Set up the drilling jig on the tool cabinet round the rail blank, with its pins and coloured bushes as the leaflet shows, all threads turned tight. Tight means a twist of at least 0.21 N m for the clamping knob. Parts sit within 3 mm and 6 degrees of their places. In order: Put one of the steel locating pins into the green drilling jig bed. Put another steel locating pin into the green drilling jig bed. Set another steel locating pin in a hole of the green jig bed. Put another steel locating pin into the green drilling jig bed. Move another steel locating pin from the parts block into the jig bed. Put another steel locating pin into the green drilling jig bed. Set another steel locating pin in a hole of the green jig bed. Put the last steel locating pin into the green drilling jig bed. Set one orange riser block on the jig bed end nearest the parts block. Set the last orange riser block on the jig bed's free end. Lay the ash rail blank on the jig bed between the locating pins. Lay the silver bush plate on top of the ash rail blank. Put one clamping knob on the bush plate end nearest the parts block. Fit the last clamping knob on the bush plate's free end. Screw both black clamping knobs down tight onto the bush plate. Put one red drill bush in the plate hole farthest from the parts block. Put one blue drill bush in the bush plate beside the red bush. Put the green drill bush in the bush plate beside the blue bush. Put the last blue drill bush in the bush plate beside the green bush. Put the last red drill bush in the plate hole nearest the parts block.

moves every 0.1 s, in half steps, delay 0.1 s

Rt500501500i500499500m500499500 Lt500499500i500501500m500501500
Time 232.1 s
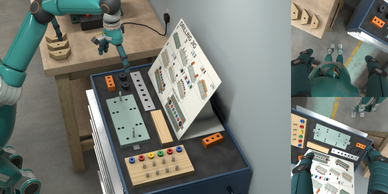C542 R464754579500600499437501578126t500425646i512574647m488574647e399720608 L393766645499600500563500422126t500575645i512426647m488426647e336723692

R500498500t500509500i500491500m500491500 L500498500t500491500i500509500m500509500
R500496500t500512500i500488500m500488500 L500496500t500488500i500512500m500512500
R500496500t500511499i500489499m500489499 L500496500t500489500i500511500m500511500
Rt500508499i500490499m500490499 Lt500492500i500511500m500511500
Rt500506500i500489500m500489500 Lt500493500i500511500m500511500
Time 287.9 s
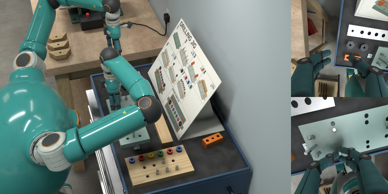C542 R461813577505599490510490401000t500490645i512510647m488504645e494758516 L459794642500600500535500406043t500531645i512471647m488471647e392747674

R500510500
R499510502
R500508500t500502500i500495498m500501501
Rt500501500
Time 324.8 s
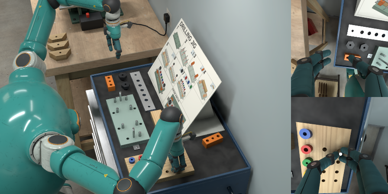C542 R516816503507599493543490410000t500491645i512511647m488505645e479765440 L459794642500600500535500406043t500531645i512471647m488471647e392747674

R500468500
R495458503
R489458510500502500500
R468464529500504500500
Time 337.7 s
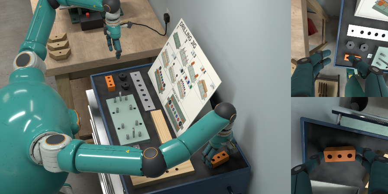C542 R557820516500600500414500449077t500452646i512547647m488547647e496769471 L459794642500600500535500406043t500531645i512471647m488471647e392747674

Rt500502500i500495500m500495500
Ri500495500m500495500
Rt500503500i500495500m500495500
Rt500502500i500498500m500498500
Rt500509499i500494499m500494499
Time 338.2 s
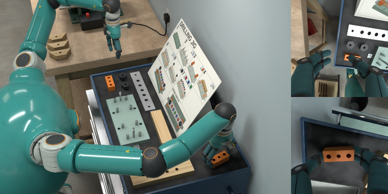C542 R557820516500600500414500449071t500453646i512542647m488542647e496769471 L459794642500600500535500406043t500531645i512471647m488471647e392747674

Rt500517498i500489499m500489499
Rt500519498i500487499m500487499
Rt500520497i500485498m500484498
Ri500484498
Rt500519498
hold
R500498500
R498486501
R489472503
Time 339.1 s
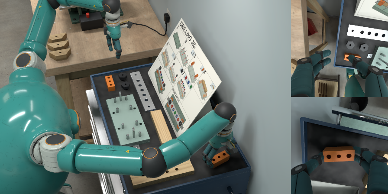C542 R557819516500600500414500449068t500455645i512541646m488541646e496768471 L459794642500600500535500406043t500531645i512471647m488471647e392747674

R466464512498504499500
R441462520498508499500
R420468529500508500500
R409474530501508502500e482474466
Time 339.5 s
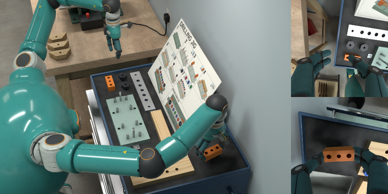C542 R548812519501600500412501452068t500455645i512541646m488541646e495765468 L459794642500600500535500406043t500531645i512471647m488471647e392747674

R407476531501508502500e483478471
R408476534500508500500e487480480
R408478534499510502500
R406476533499510502500
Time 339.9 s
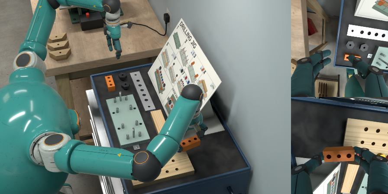C542 R525807527501600500409501458068t500455645i512541647m488541646e491760461 L459794642500600500535500406043t500531645i512471647m488471647e393747674

R406474533501508502500
R408478534501508502500
R409478532499510502500
R409476532499510502500
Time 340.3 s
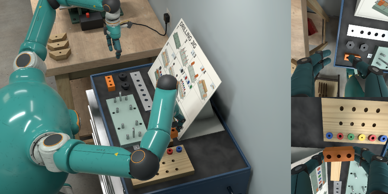C542 R508802533501600500407501464068t500455645i512541647m488541646e490757460 L459794642500600500535500406043t500531645i512471647m488471647e393747674

R408476534502508501500
R409478532502508501500
R418486530499508502500e501472529
R431494525499506502500
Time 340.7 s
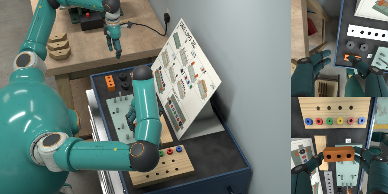C542 R488798539501600500405501470068t500455645i512541647m488541646e490753464 L459794642500600500535500406043t500531645i512471647m488471647e393747674

R457506516499504502500
R480514507
R493512502
R498508501
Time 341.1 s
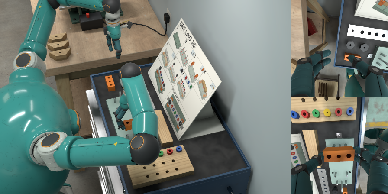C542 R480799542501600500404500472068t500455645i512541647m488541646e490750468 L459794642500600500535500406043t500531645i512471647m488471647e393747674

hold
hold
hold
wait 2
R500502500502502501500
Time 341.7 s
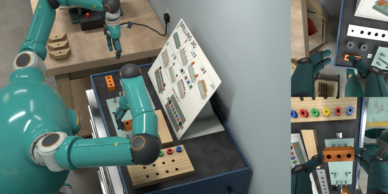C542 R479800542500600500404500472068t500455645i512541647m488541646e490750469 L459794642500600500535500406043t500531645i512471647m488471647e392747674

R498506499
R498508499502500501500
R498510499
R500510500
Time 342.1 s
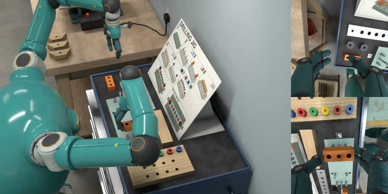C542 R479802542500600501404500473068t500455645i512541647m488541646e491751468 L459794642500600500535500406043t500531645i512471647m488471647e392747674

R500510500
R500510500
R500510500
R500510500
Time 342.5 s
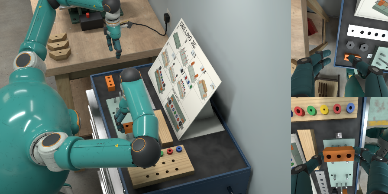C542 R479804542500600501404500473068t500455645i512541647m488541646e491752468 L459794642500600500535500406043t500531645i512471647m488471647e392747674

R500510500
R500510500
R500510500
R500512500
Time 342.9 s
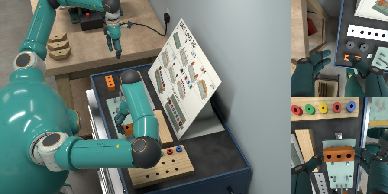C542 R479806542500600501404500473068t500455645i512541647m488541646e491753468 L459794642500600500535500406043t500531645i512471647m488471647e392747674

R500512500
R500510500
R500510500
R500510500
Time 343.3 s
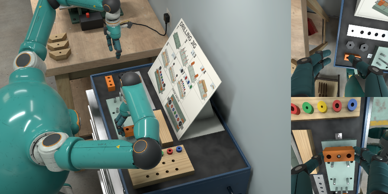C542 R479809542500600501404500473068t500455645i512541647m488541646e492754468 L459794642500600500535500406043t500531645i512471647m488471647e392747674

R500510500
R500510500
R500510500
R500510500
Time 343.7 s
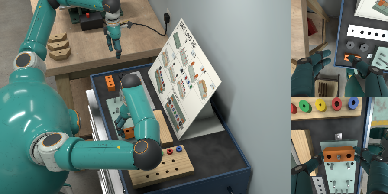C542 R479811542500600501404500473068t500455645i512541647m488541646e492755468 L459794642500600500535500406043t500531645i512471647m488471647e392747674

R500510500
R500510500
R500510500
R500510500
